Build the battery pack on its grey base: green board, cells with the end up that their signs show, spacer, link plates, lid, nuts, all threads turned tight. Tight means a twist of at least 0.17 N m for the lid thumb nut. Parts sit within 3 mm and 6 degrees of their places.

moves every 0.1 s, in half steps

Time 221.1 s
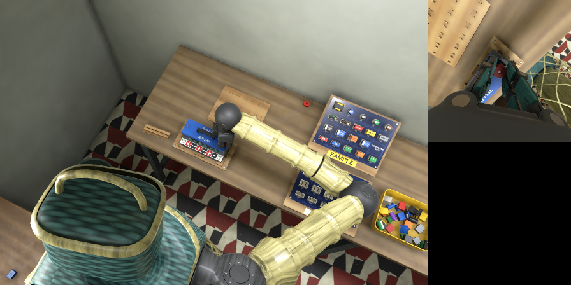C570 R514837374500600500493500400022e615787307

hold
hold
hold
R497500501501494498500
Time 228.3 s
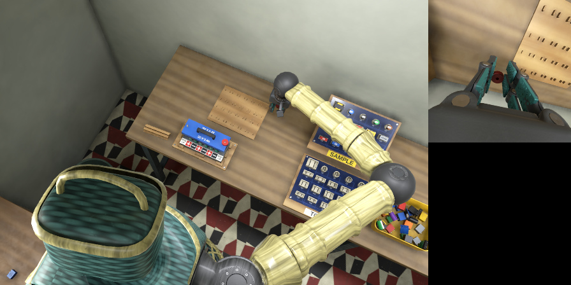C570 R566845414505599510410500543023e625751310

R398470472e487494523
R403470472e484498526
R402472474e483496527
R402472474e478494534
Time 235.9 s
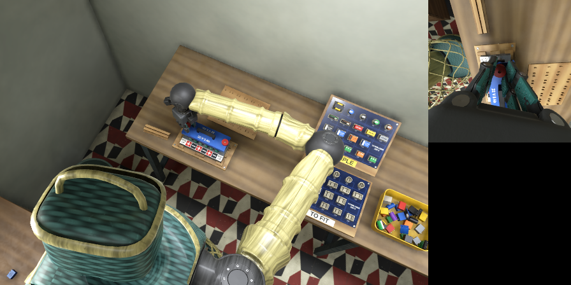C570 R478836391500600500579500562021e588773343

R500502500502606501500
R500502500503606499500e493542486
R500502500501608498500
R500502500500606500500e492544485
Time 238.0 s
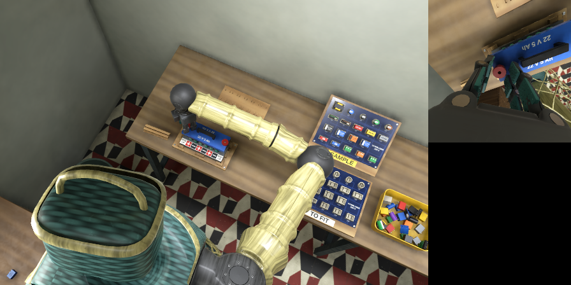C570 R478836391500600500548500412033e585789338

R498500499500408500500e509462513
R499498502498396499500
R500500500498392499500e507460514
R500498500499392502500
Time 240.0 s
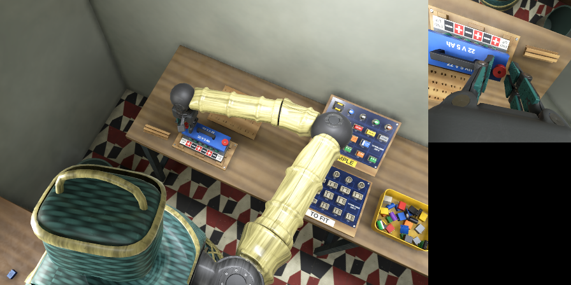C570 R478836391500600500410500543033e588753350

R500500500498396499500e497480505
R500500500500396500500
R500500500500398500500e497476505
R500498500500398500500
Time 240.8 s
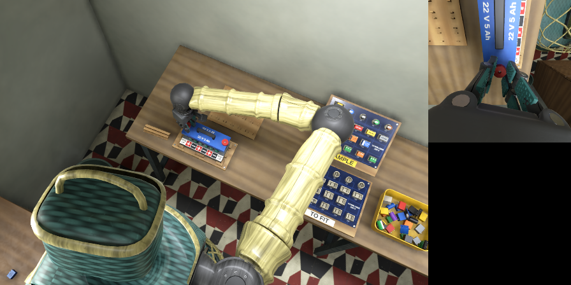C570 R478836391500600500430500428021e587745351

R500500500500586500500e502518496
R500500500500602500500
R500500500500606500500e503526495
R500500500500606500500
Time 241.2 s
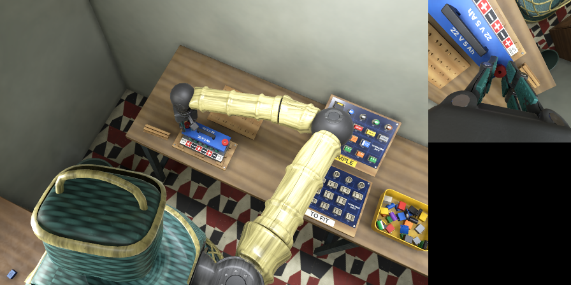C570 R478836391500600500402500481021e587749350

R500500500500606500500e503530493
R500500500500606500500
R500500500500606500500e502532492
R500500500500608500500
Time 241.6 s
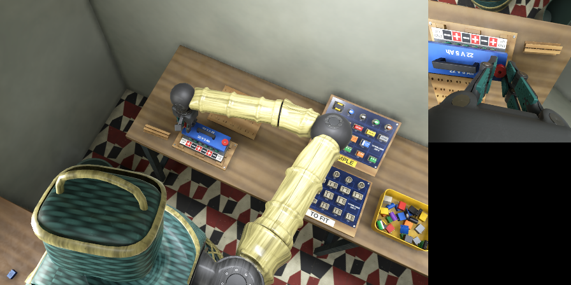C570 R478836391500600500423500564021e588755349

R500500500500606500500e502530492
R500500500500606500500
R500500500500606500500e502528492
R500500500500606500500e500532491
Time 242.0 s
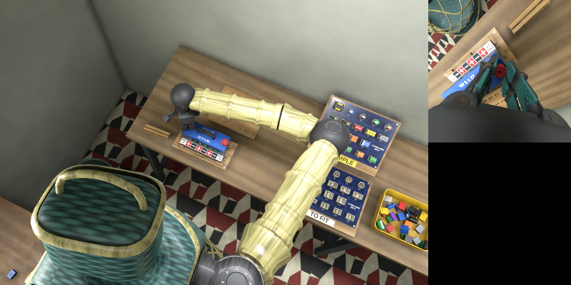C570 R478836391500600500492500600021e589761347

R500500500500606500500
R500500500500608500500e498534490
R500502500500606500500
R500502500501604498500e498536490
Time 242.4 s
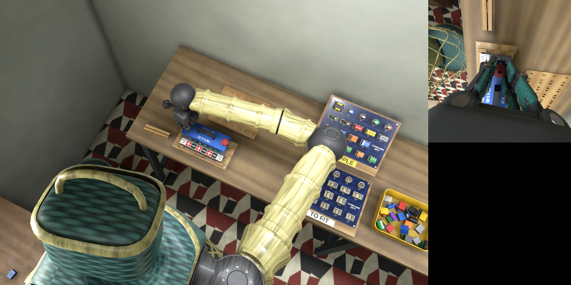C570 R478836391500600500558500581021e589768345

R499502502501606498500
R500502500500606500500e497538488
R500502500502608501500
R500502500501606498500e495540487
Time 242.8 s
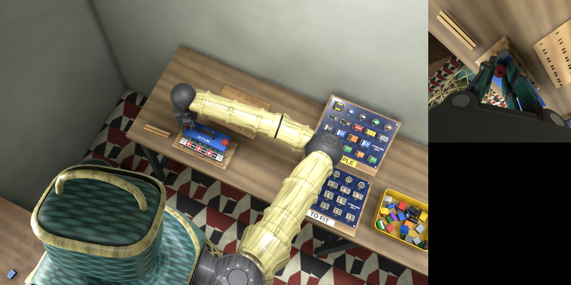C570 R478836391500600500599501516021e588776342

R500502500501606498500
R500502500501606498500e492544485
R500502500500606500500
R500502500500604500500
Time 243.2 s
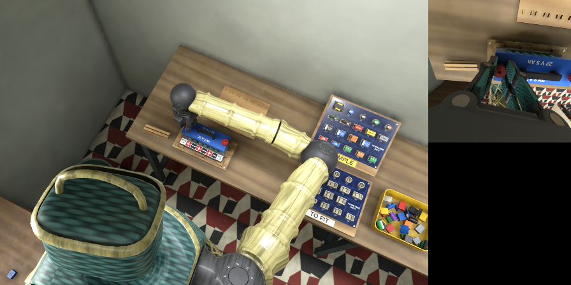C570 R478836391500600500580500440021e587785339

R500502500501604498500e487544485
R500502500500602500500
R500502500500572500500
R500502500500530500500
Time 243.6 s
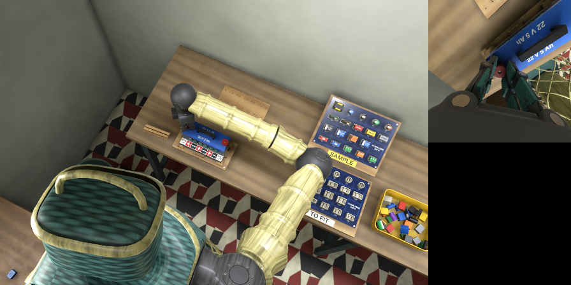C570 R478836391500600500515500401021e584793336

hold
hold
R500502500500498500512
R500502500500494500500
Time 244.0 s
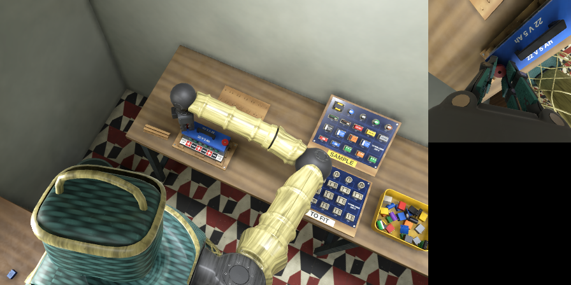C570 R478836391500600500512500401021e584793336

R500502500500482500500
R500500500500466500500
R498498499500436500500e507476510
R498498499500408500500
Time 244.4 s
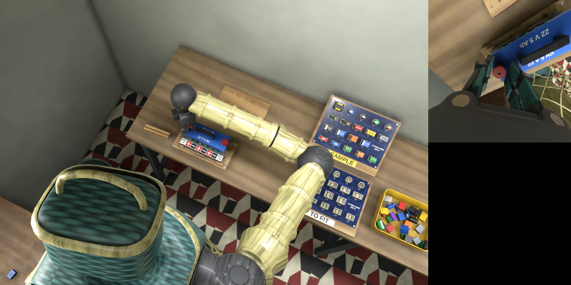C570 R478837391500600500539500408033e585790338

R500498500500394500500e510458516
R500498500500392500500
R498500499500392500500e509460513
R499498502500394500500
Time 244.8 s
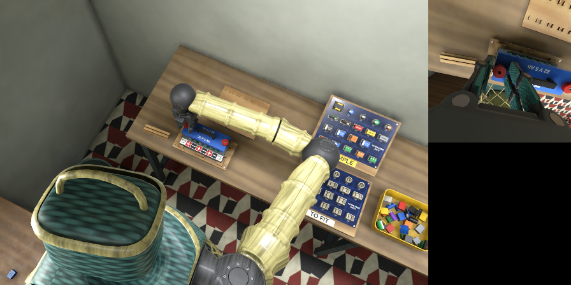C570 R478836391500600500593500464033e587781341

R500500500499398502500e506464511
R500500500499396502500
R500500500500396500500e504466511
R500498500500396500500
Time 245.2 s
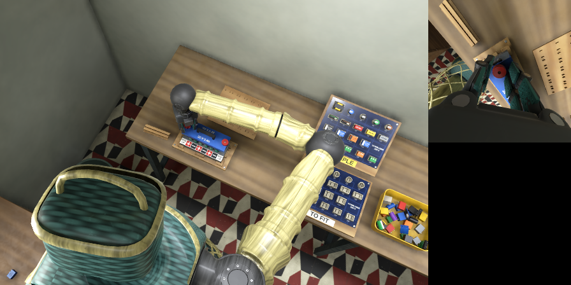C570 R478837391500600501592500539033e588772344

R498498499498396499500e501468512
R500498500498396499500
R500500500500398500500e500470509
R499498502500396500500
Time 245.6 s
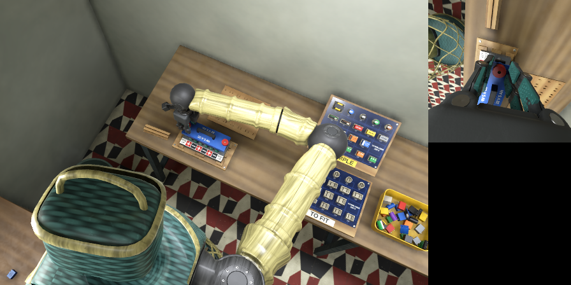C570 R478836392500600500538500592033e589765346

R498500499500396500500e498474508
R500498500500398500500
R501500498497396501500e499476506
R500498500498396499500
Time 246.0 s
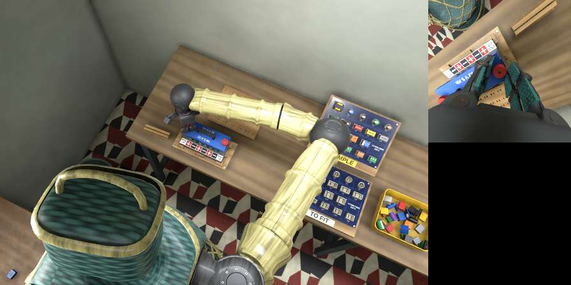C570 R478836391500600500472500596033e588759348

R500500500500396500500
R499500502500398500500e499474506
R500500500500396500500
R500500500500396500500e497478505
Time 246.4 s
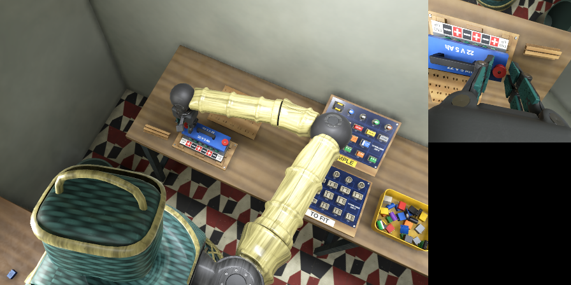C570 R478837391500600500413500549033e588753350

R500498500500396500500
R498500499498396499500e495482506
R500498500498396499500
R500500500500396500500
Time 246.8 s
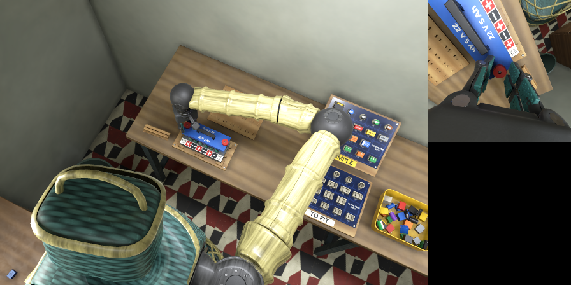C570 R478837391500600500407500464033e587748351

R498498499500402500467e495476506
R498500499500436500500
R500500500500484500500
R500500500500536500500
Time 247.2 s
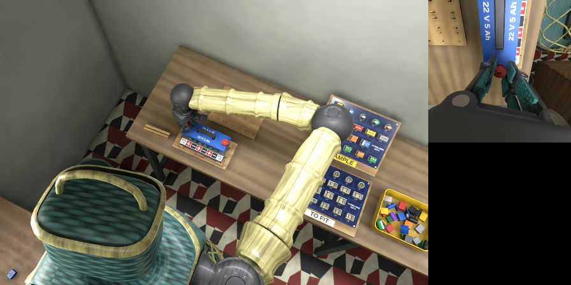C570 R478836391500600500433500426021e586745352

R500500500500578500500e504518495
R500500500500600500500e505526494
R500500500500606500500e506530492
R500500500500606500500
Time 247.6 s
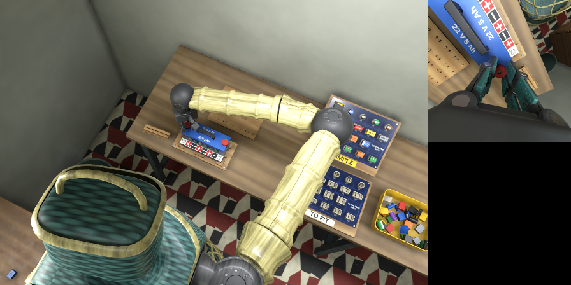C570 R478836391500600500403500475021e587749351

R500500500500606500500e505522494
R500500500500604500500e506528492
R500500500500606500500
R500500500500606500500e504530491
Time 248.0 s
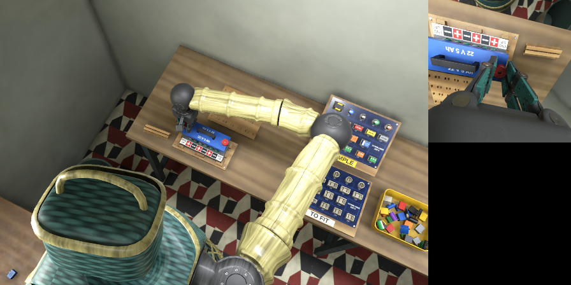C570 R478836391500600500420500559021e588754349

R500500500500606500500
R500500500501606498500e502530492
R500500500501608498500
R500500500502606501500e502530490
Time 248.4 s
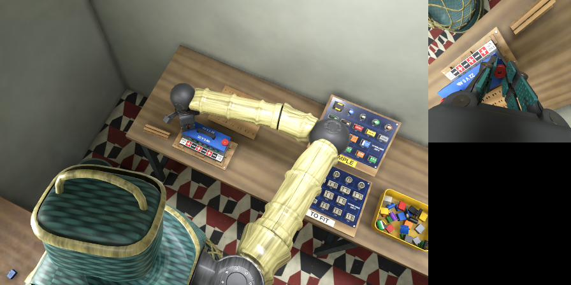C570 R478836391500600500486500599021e588761347

R500500500502606501500
R500500500500608500500e498536490
R500500500501606498500
R500500500501606498500e498534490
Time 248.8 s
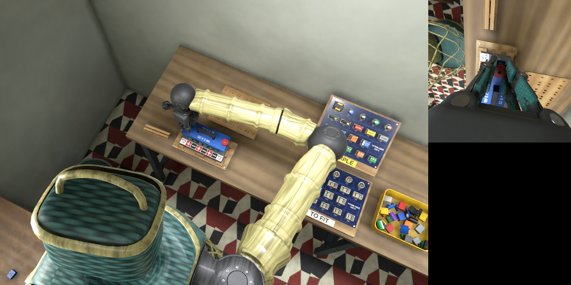C570 R478837391500600500561500579021e589768345

R500500500500606500500
R500500500500606500500e497538488
R500500500501606498500
R500500500501606498500e494538489
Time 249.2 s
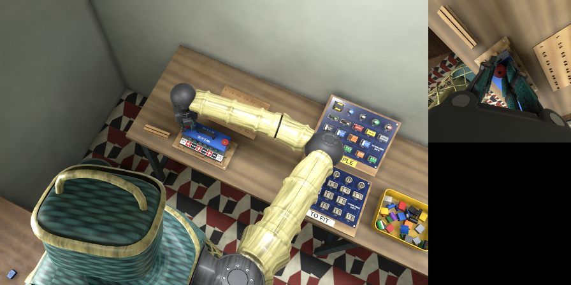C570 R478837391500600500599500512021e588775343

R500500500501606498500
R500500500501606498500e493540486
R500500500501606498500
R500502500500608500500e492542485
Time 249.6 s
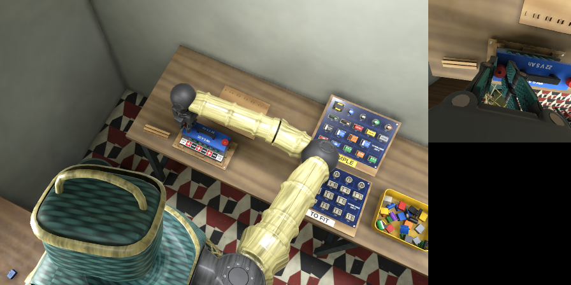C570 R478837391500600500578500438021e587784340

R500502500500606500500
R500502500501606498500e486548482
R500502500501582498500
R500502500500540500500
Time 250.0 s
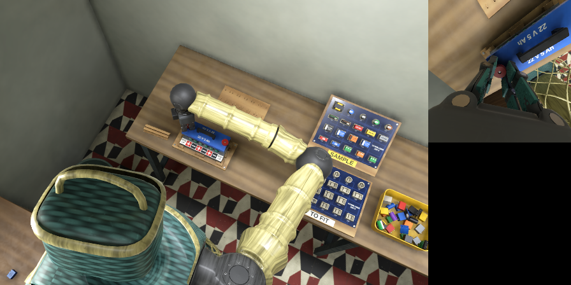C570 R478837391500600500517500401021e584793337

hold
hold
R500502500500498500512
R500502500500494500500
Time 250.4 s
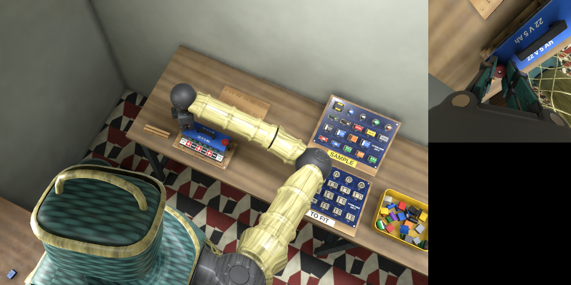C570 R478837391500600500512500401021e584793336

R500500500500484500500
R500498500500468500500
R498498499500436500500
R498500499500406500500e511464514
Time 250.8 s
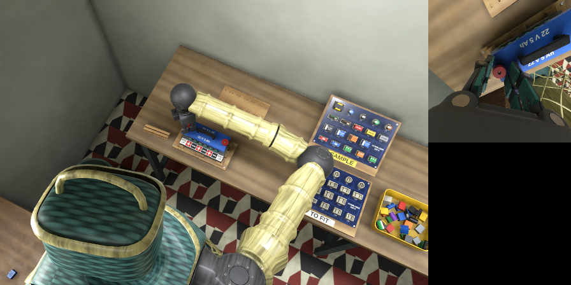C570 R478837391500600500531500405033e585789338

R500498500500394500500
R500498500499392502500e512460512
R500498500499394502500
R498500499500396500500e508462512
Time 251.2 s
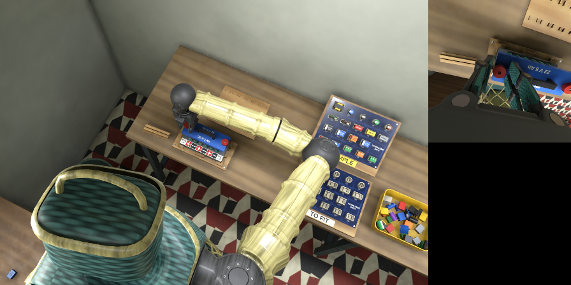C570 R478837391500600500589500455033e587780341

R499498502500396500500
R500500500500396500500e506464511
R500498500500396500500
R498498499500398500500e502470510
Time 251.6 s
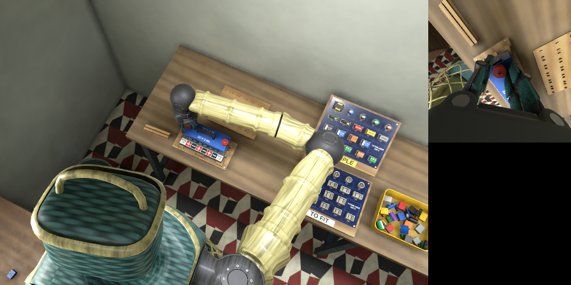C570 R478837391500600501592500539033e588772344

R500498500498398499500
R500500500498396499500e502468510
R500500500499396502500
R498498499499396502500e500470509
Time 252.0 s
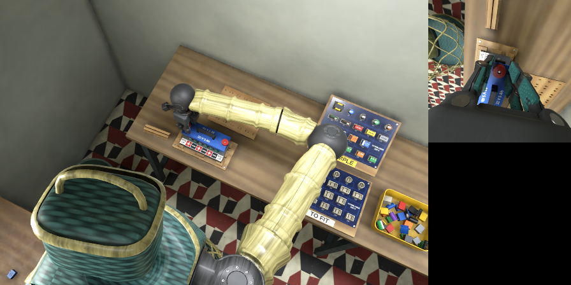C570 R478837391500600500538500592033e589765346

R500498500500396500500
R500500500500398500500e498472508
R500500500498396499500
R500500500498398499500e496472509
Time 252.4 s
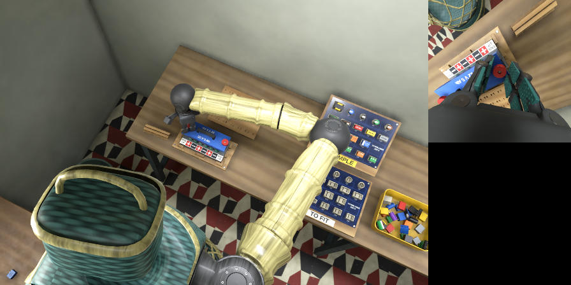C570 R478837391500600500463500593033e588758348

R500498500500396500500
R500498500500396500500e500480504
R498498499500396500500
R500500500500398500500
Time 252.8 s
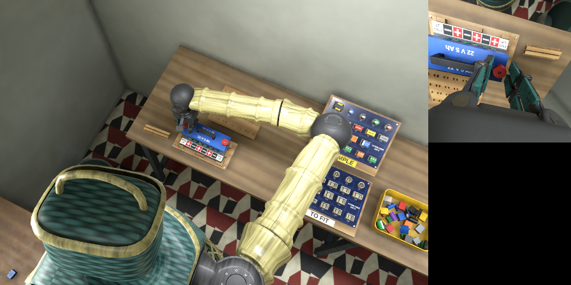C570 R478837391500600500408500540033e588753350

R499498502500396500500e497476505
R498500499498396499500
R500500500498396499500e495480506
R500498500500396500500
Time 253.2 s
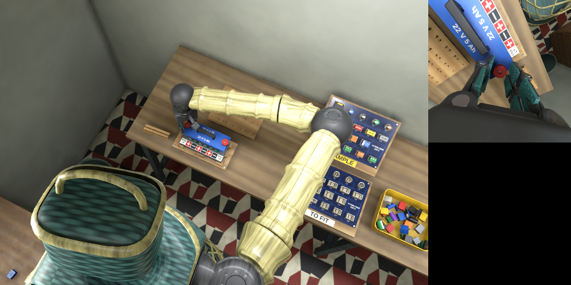C570 R478837391500600500406500465033e587747351

R498498499500400500467e498482504
R500498500500436500500
R500500500500482500500
R500500500500538500500
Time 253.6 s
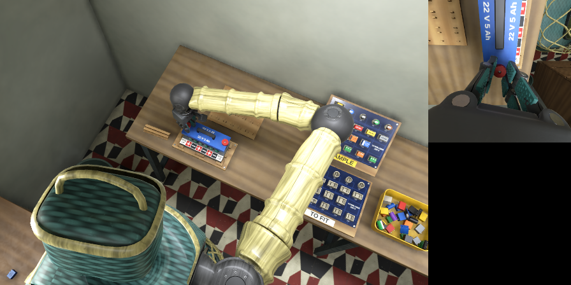C570 R478836391500600500433500426021e586745352

R500500500500580500500
R500500500500600500500e505524494
R500500500500604500500
R500500500500606500500e505524494
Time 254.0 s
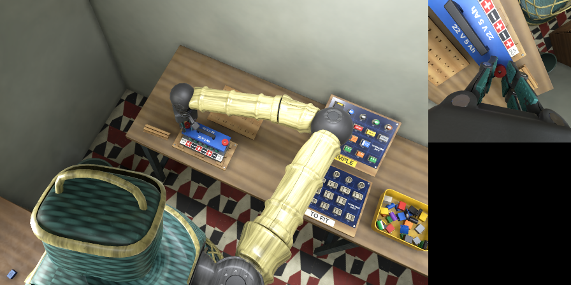C570 R478836391500600500403500475021e587749351

R500500500500606500500
R500500500500606500500e506528492
R500500500500606500500
R500500500502608501500e504530491
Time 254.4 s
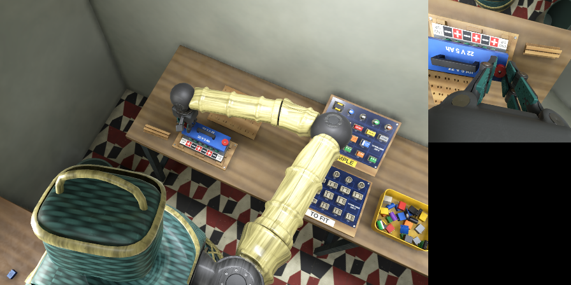C570 R478836391500600500414500551021e588754349

R500502500500606500500
R500502500500606500500e502534490
R500502500500606500500
R500502500500606500500e502532490
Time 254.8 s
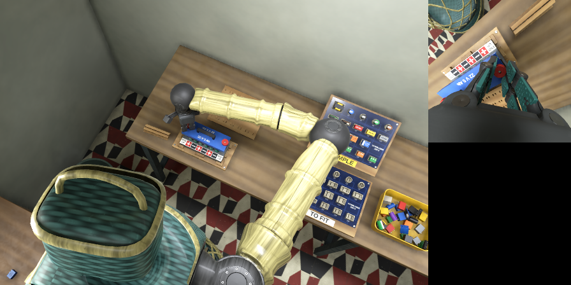C570 R478836391500600500486500599021e589760347

R500502500501606498500
R500502500501606498500e500534491
R500502500500608500500
R500502500502606501500e499536488
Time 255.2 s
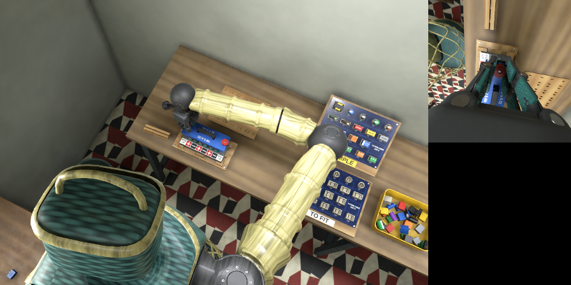C570 R478836391500600500561500579021e589767346

R500502500503606499500
R500502500500606500500e497538488
R500502500500608500500
R500502500500606500500e495540487
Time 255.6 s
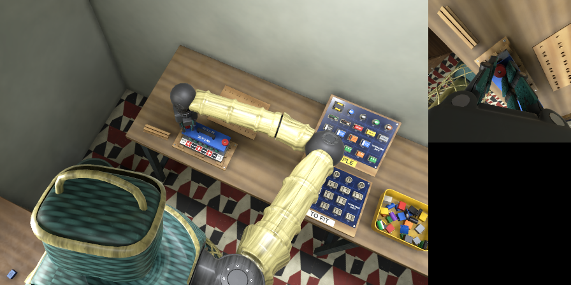C570 R478836391500600500599500511021e588775343

R500502500501604498500
R500502500501606498500e492540488
R500502500500606500500
R500502500500606500500e490544484
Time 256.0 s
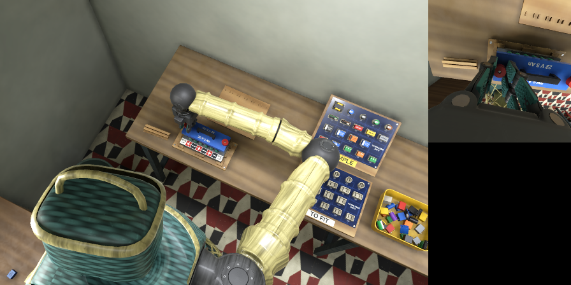C570 R478836391500600500578500438021e587783340

R500502500500606500500
R500502500500604500500e488546483
R500502500501582498500
R500502500500542500500
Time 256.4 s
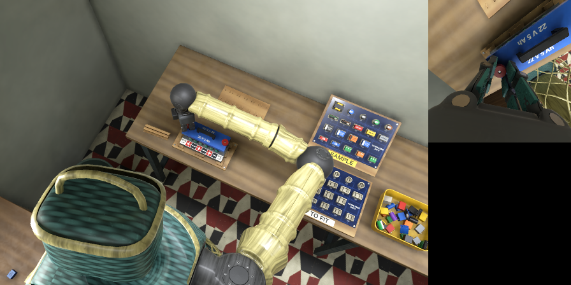C570 R478836391500600500517500401021e585792337

hold
hold
R500502500500496500512
R500502500500492500500
